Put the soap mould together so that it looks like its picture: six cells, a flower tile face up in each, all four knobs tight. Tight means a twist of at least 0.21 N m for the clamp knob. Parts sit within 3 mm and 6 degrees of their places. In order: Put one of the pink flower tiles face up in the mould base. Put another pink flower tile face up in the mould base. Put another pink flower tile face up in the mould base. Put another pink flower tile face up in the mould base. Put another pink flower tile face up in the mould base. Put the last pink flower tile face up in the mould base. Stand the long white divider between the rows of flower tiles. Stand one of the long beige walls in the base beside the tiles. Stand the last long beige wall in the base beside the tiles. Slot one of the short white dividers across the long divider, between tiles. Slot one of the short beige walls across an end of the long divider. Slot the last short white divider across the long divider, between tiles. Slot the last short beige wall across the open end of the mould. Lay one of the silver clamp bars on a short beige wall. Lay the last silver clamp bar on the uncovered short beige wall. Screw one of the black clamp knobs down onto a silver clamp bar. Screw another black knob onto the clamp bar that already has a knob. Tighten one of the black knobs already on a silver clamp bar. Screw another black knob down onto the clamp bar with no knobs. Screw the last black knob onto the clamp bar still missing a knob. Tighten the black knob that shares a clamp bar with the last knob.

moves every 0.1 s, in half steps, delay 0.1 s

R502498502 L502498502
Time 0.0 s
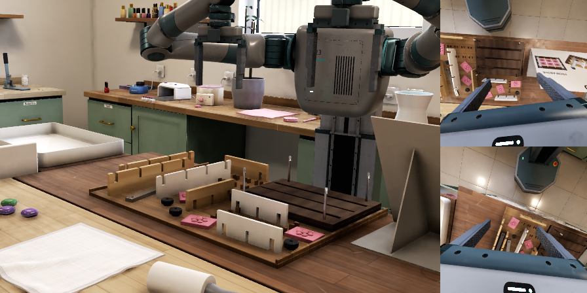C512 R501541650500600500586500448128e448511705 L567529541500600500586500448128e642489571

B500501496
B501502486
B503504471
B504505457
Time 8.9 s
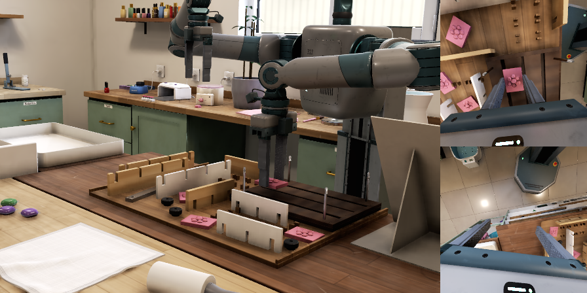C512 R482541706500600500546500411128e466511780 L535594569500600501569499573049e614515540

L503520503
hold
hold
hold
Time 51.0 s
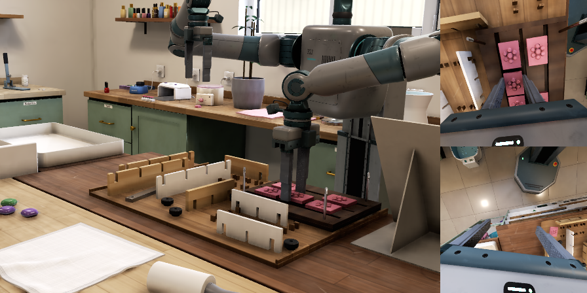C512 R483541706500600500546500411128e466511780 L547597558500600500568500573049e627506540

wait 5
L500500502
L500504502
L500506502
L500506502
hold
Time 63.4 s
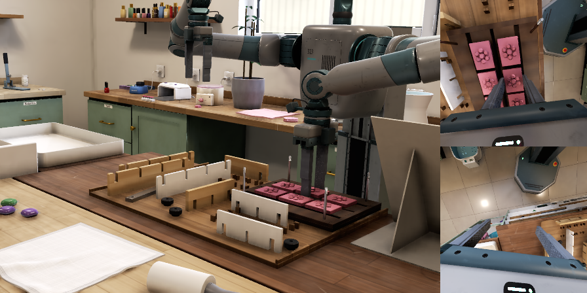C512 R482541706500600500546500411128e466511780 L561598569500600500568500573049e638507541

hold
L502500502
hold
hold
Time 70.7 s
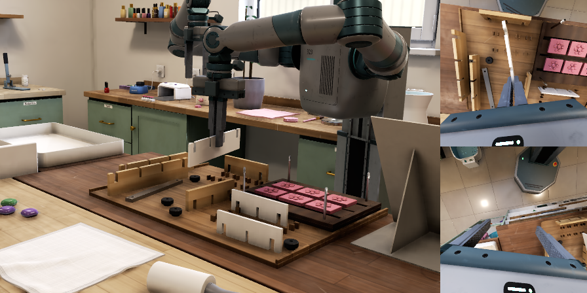C512 R482541706500600500546500411128e466511780 L506571585498600499594501465005e584492551

L655484430500386498500e649492455
L657498430498384498500
L657510430498384498500
L654524434498392498500
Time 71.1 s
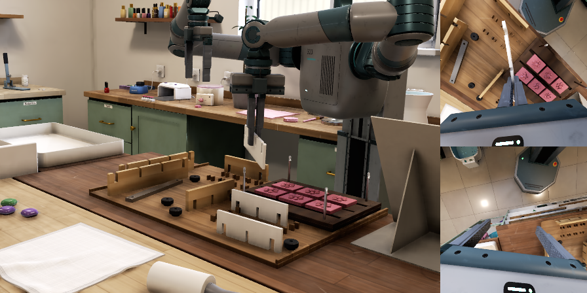C512 R482541706500600500546500411128e466511780 L529569574499600499596501526005e609491543

L650542435500400498500
L631560445500420498500
L602572457500444498500
L567572474500468498500
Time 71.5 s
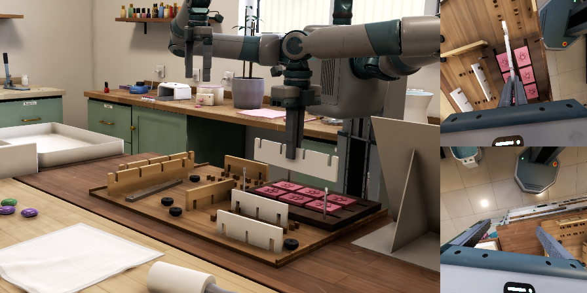C512 R483541706500600500546500411128e466511780 L551578564500600499573501568005e631500541

L536558487e525522499
L517542496
L506526499498498500500
L504514501
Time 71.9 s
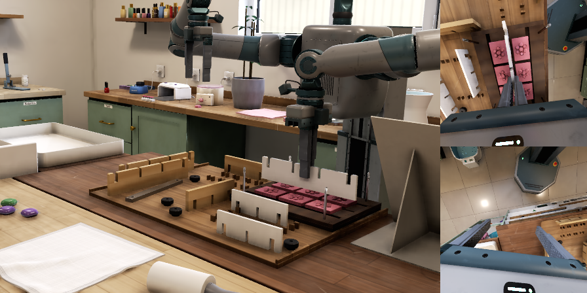C512 R482541706500600500546500411128e466511780 L555586562501600499569500573005e635504541

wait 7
L500496502
hold
hold
hold
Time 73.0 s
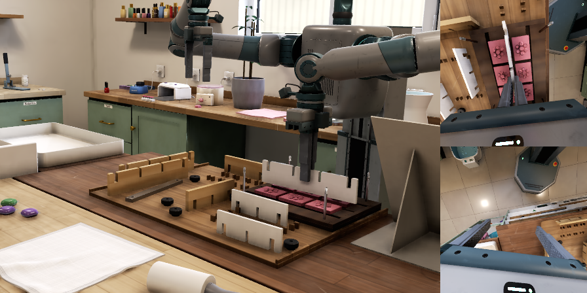C512 R482541706500600500546500411128e466511780 L555587562501600498569500573005e635504541

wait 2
L501500504
L501504504
L501510504
L499516504
L500520502
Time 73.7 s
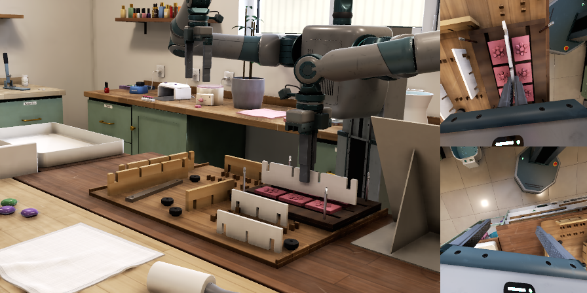C512 R482541706500600500546500411128e466511780 L555589562501600498569500573005e635504541

L500520502
L499514504498500498500
L496508507
L496504507500500502500
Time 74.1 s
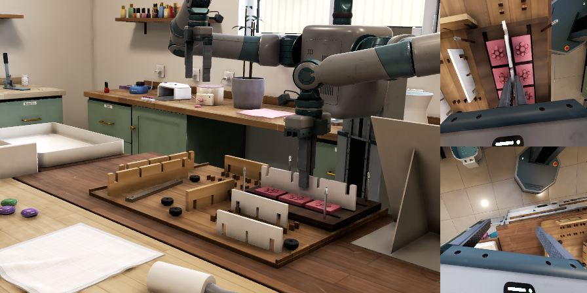C512 R483541706500600500546500411128e466511780 L555591562502600498569500573005e633505540

L499506504503500505500
L502508502
L502510502
hold
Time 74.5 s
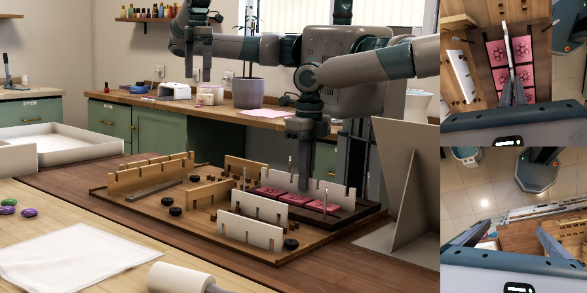C512 R483541706500600500546500411128e466511780 L555593563500600500569500573005e634506540

hold
hold
hold
L502498502500500500519
hold
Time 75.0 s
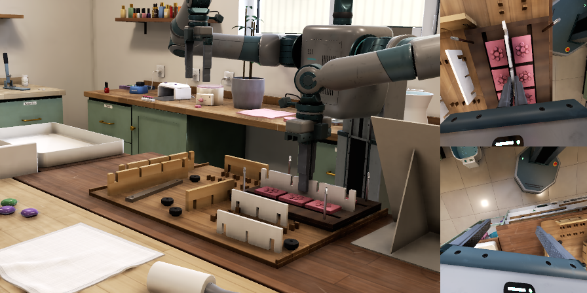C512 R483541706500600500546500411128e466511780 L555594563500600500569500573014e634506540

hold
L502498502
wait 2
L500490502
L500476502
L500456502
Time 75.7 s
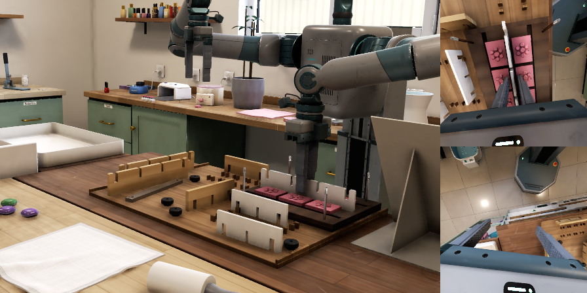C512 R482541706500600500546500411128e466511780 L554593563500600500569500573024e634506540

L497436503
L479426510500504500500
L451424520500514500500e444456502
L413434534500528500500
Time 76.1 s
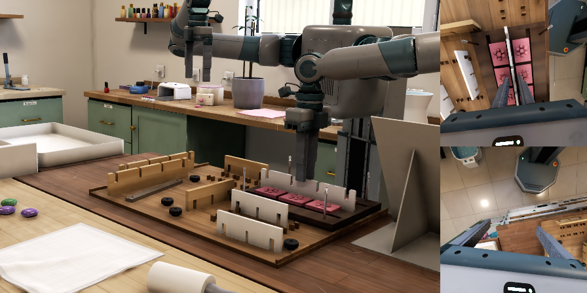C512 R483541706500600500546500411128e466511780 L553584563500600500569500572024e633503541

L379448545500544500500
L359464553500558500500
L348476557500568500500
L345484560500576500500e328472536
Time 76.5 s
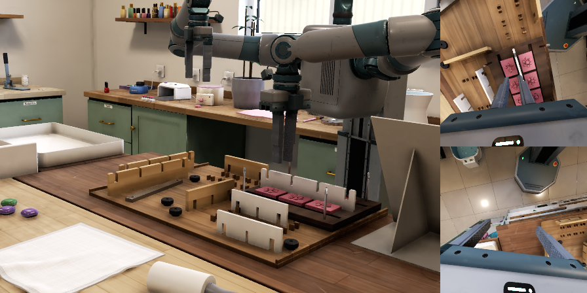C512 R482541706500600500546500411128e466511780 L535576569500600500584500554024e611495542

L343490560500582502500e330482545
L343496560500586502500e335490554
L342498559500590502500
L342500559500590502500
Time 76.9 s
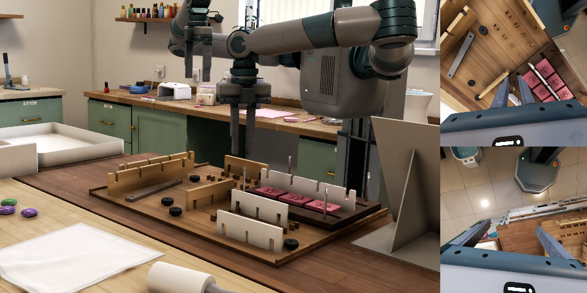C512 R482541706500600500546500411128e466511780 L513575577501600500598499518024e591492548

L342502557500588502500
L344506558500584502500
L344512558500580502500
L348520557500572502500
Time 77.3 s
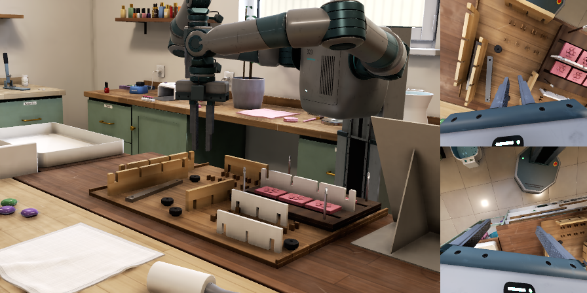C512 R482541706500600500546500411128e466511780 L484575588501600500594499465024e561496563

L353530554499564504500
L376538544499548504500
L407544533499532504500
L440540520499518504500
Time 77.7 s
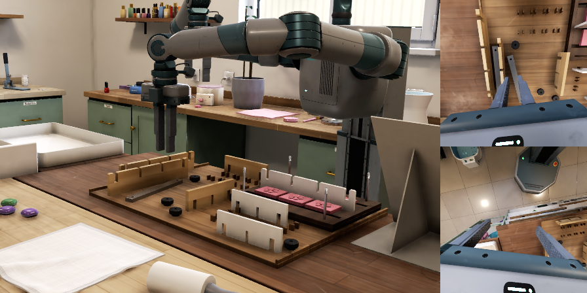C512 R482541706500600500546500411128e466511780 L462580596501600500577499436024e543503579

L470532508
L487522501
L498512500
L500506498
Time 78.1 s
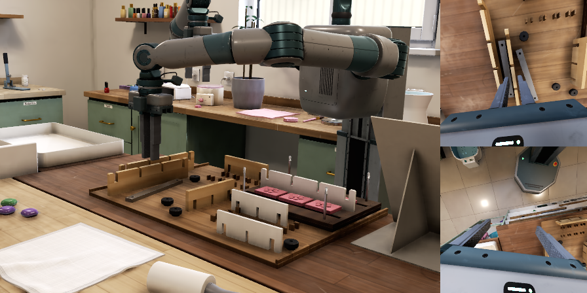C512 R482541706500600500546500411128e466511780 L456586598500600500573500431024e539507582

hold
hold
hold
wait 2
L506498499
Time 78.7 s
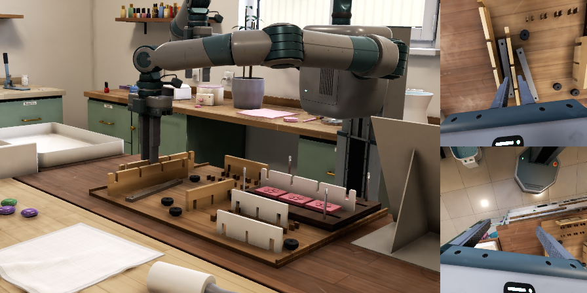C512 R482541706500600500546500411128e466511780 L456586598500600500573500432024e539507582

L507500497
hold
hold
L504498501
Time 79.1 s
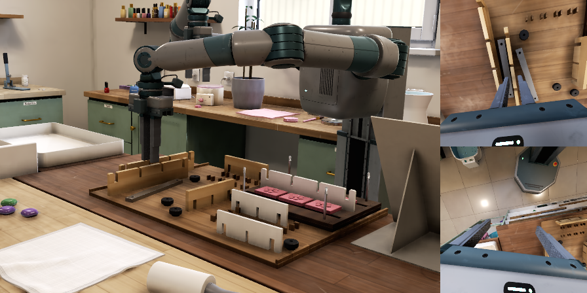C512 R482541706500600500546500411128e466511780 L456586598500600500573500432024e540507582

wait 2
L504510501
L504526499500500498500
L504544499e491522512
L504552499e487528513
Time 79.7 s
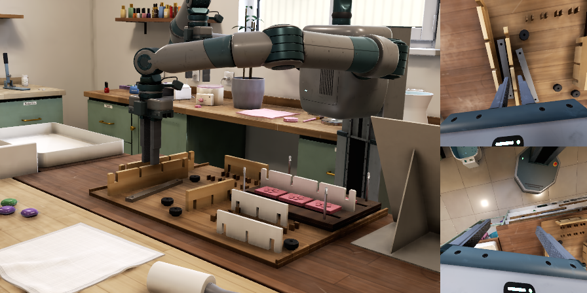C512 R482541706500600500546500411128e466511780 L456590598500600500573500432024e539509582

L502544500e492526510
L502532498
hold
L504508499
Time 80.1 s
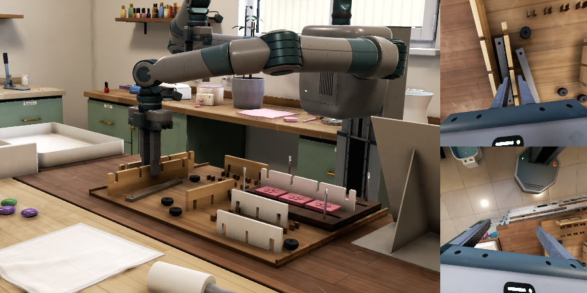C512 R482541706500600500546500411128e466511780 L456596598501600500573500432024e539512583

hold
hold
L502498500
hold
L502498500500500502476
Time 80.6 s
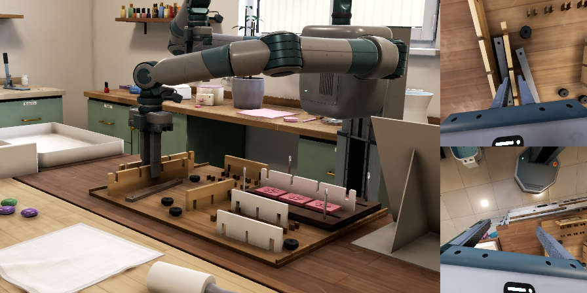C512 R482541706500600500546500411128e466511780 L456597598501600500573500432024e539512583

hold
hold
hold
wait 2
L504490499
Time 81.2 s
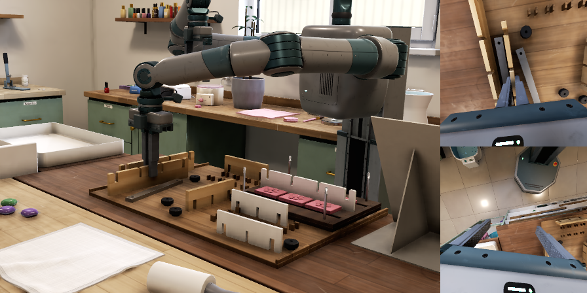C512 R482541706500600500546500411128e466511780 L456597598500600500573500432009e539512582

L504482499
L505462497
L509438498
L520410492500494500500
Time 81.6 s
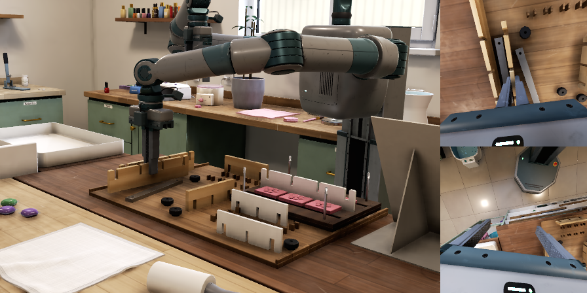C512 R482541706500600500546500411128e466511780 L456592598500600500573500432009e540510582

L539382482500486500500
L565370465500472500500
L591372450500456500500
L614390437500442498500
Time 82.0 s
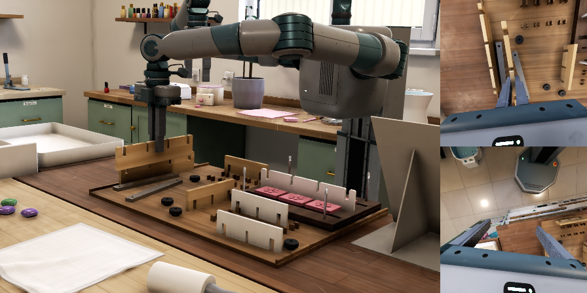C512 R482541706500600500546500411128e466511780 L464574593499600499581500441009e548498574

L632414429500430498500e615436417
L644438423500422498500e627448415
L651458419500416498500e637460418
L655474417500410498500e642478421
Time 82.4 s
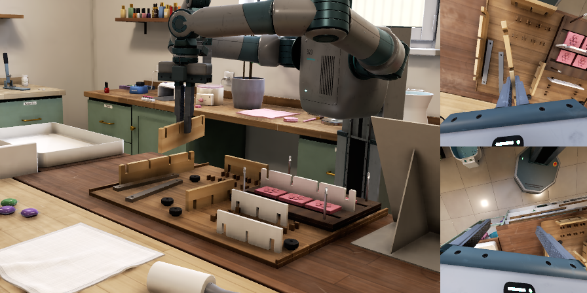C512 R482541706500600500546500411128e466511780 L485562582499600499597500477009e568488560

L658486416500408498500e647486428
L658494416500408498500
L658496416500410498500
L658502416500414498500
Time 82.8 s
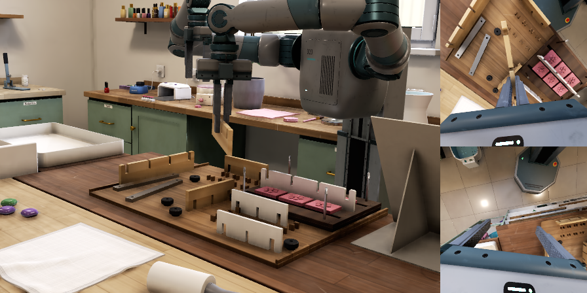C512 R482541706500600500546500411128e466511780 L509561568500600499597501526009e592487549

L657506418500418498500
L653520421498426498500e647532467
L643538425498438498500e639538475
L618560438498452498500e608542483
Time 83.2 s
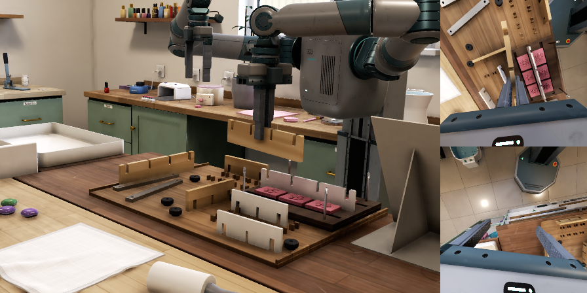C512 R483541706500600500546500411128e466511780 L533563555500600499578501563009e616491543

L583584457500470498500e572548487
L548598478500484498500e535544491
L523608491e504544493
L509598498e493534494
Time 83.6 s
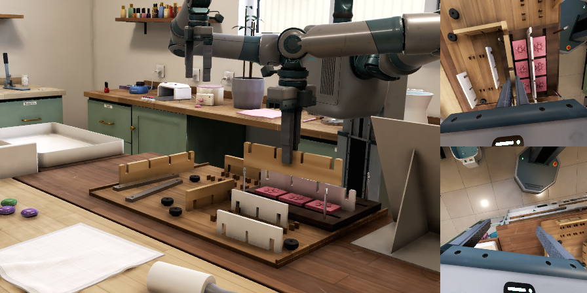C512 R483541706500600500546500411128e466511780 L543578549502600499569500573009e626498541

L504576501
L503550503
L501528504
L502516502
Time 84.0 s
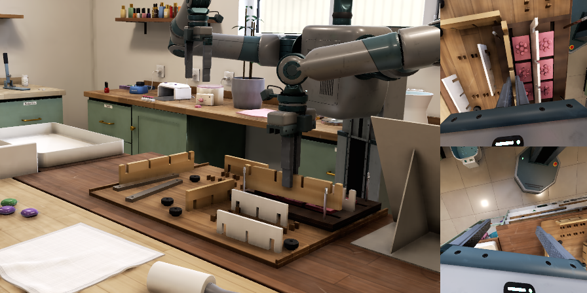C512 R482541706500600500546500411128e466511780 L543588549502600499568500573009e625502540

L502506502
hold
L502498502
hold
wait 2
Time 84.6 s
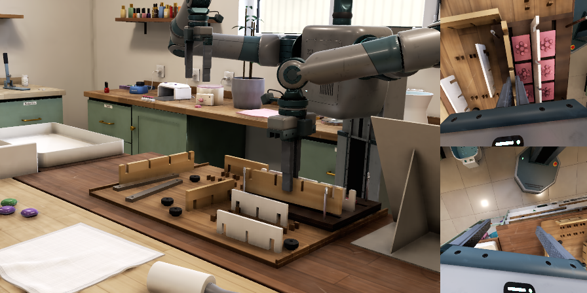C512 R482541706500600500546500411128e466511780 L543590549502600499568500573009e625502540

hold
L499496504
hold
hold
L501498504
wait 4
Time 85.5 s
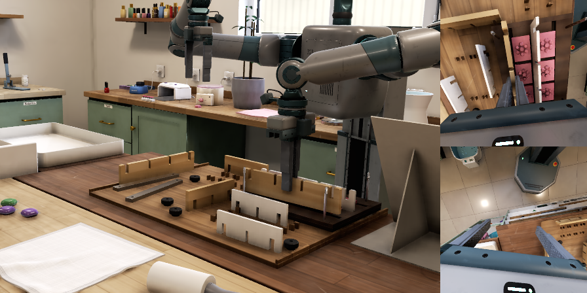C512 R482541706500600500546500411128e466511780 L543590550502600499568500573009e625502540

hold
L505500505
L508502510
L510502512
L510502512
L508504510498500500500
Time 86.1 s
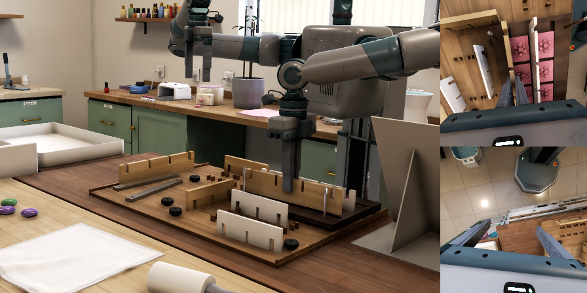C512 R482541706500600500546500411128e466511780 L544590551502600499568500573009e625503540

L505508507
L501506506
L496504507
L497504505502500500500
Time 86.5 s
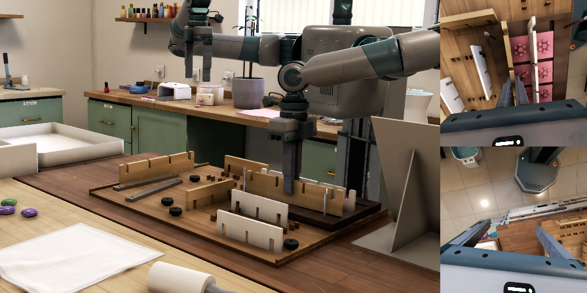C512 R482541706500600500546500411128e466511780 L544592552502600498569500573009e625503540

L499504504503500503500
L502508502
L502508500503500505500
L502506502502500502500
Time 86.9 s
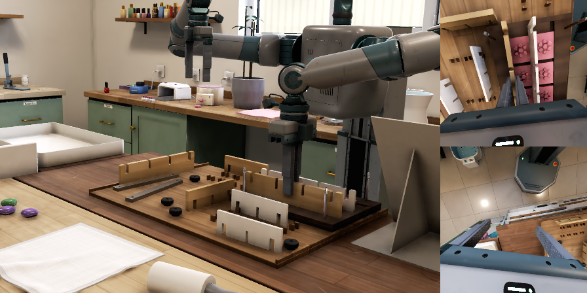C512 R483541706500600500546500411128e466511780 L544593552501600500569500573009e625504540

hold
hold
hold
L502500502498500500515
hold
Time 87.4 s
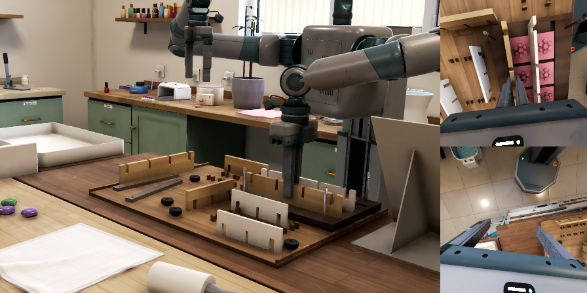C512 R483541706500600500546500411128e466511780 L544594552500600500569500573014e626504540

hold
hold
hold
L502496502
L500488502
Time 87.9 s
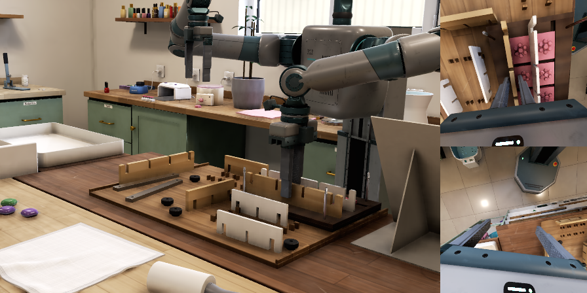C512 R482541706500600500546500411128e466511780 L544594552500600500569500573024e626504540

L500474502
L497450503
L494422507e497472503
L477402520500506500500e480456506
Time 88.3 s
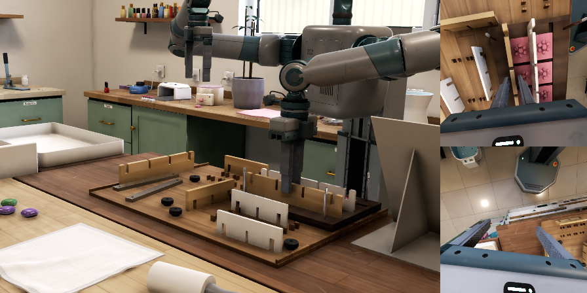C512 R482541706500600500546500411128e466511780 L544588552500600500569500573024e627503540

L454392541500516500500e449446509
L425398563500530500500e415440514
L400412584500544500500
L382432597500558500500
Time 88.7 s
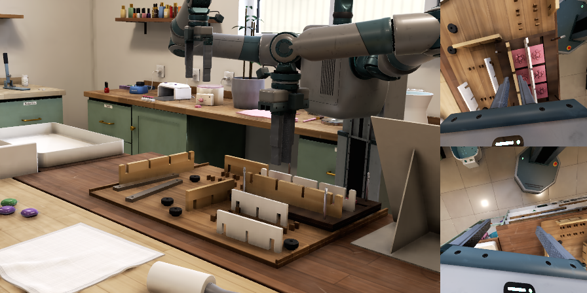C512 R483541706500600500546500411128e466511780 L534572560500600500577501563024e617494542

L374452605500568498500
L372468609500574500500e343468543
L369478610500580500500e343476551
L369486610500584502500e345484560
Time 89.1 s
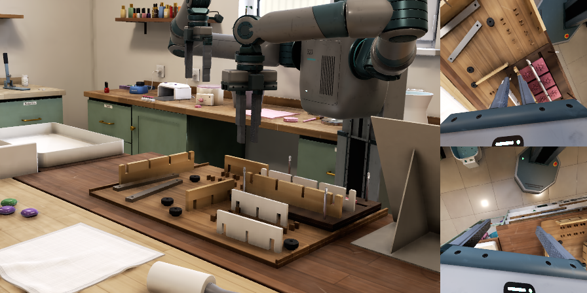C512 R482541706500600500546500411128e466511780 L514566576501600499596500530024e593488548

L367494612502586500500e346494568
L367500612502586500500
L367506610502584502500
L367512610500582502500
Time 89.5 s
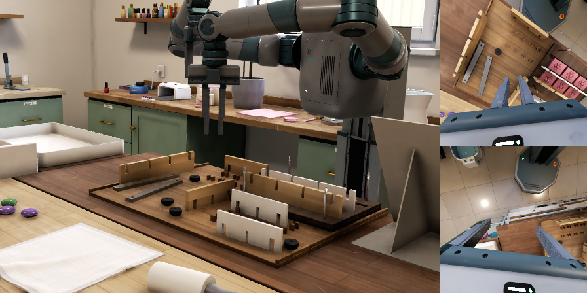C512 R482541706500600500546500411128e466511780 L493565593501600500598499483024e570487559

L370520608500578502500
L372534607500572502500
L375550602500564502500
L390566590502552502500e391558603
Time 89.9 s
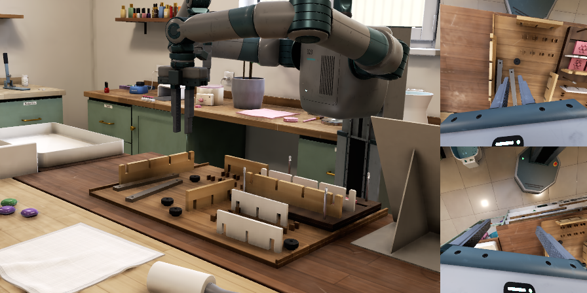C512 R482541706500600500546500411128e466511780 L472570611501600500583499445024e548493575

L413582571502536502500
L441582546499522504500
L468568526499510504500
L486546509
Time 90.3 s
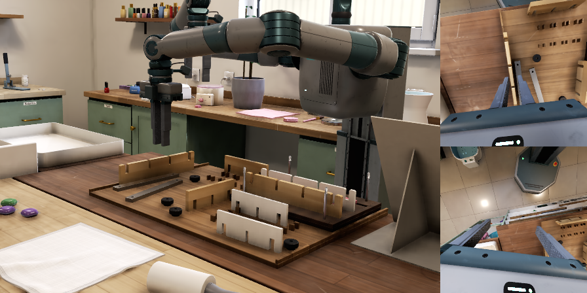C512 R482541706500600500546500411128e466511780 L460582621501600500573499432024e537502587

L498528502
hold
L502506498
hold
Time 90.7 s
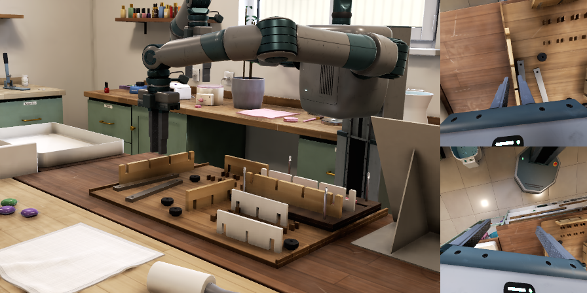C512 R482541706500600500546500411128e466511780 L459586621500600500573500431024e536504587

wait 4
L504498499
L505498497
hold
L505498497
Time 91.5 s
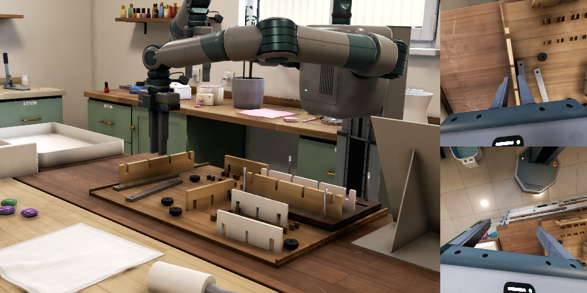C512 R482541706500600500546500411128e466511780 L459586621500600500573500432024e537504587

hold
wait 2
L504512499
L505526497
L505544497
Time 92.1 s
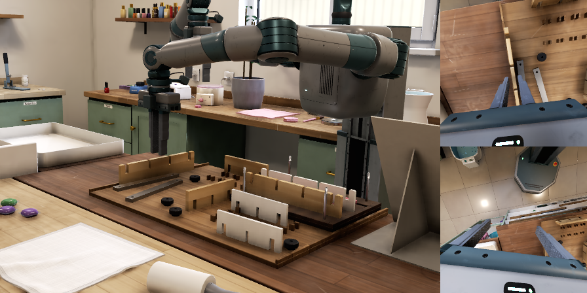C512 R482541706500600500546500411128e466511780 L459587620500600500573500432024e537505587

L503550497
L502546498
L502534498
L504518501
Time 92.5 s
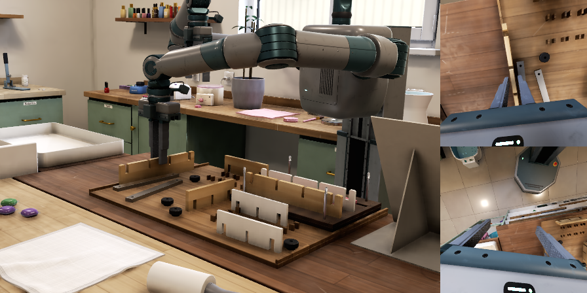C512 R482541706500600500546500411128e466511780 L459594620500600500573500432024e536508587

hold
hold
L502500498
hold
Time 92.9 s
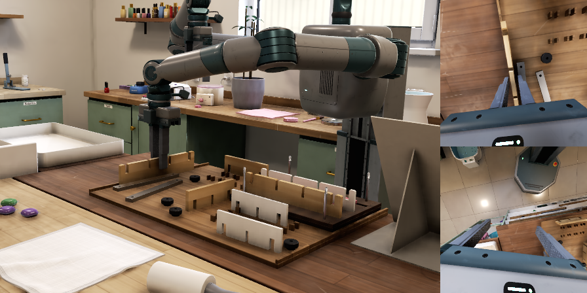C512 R482541706500600500546500411128e466511780 L459596620500600500573500432024e536510587

hold
L502498498500500500475
hold
hold
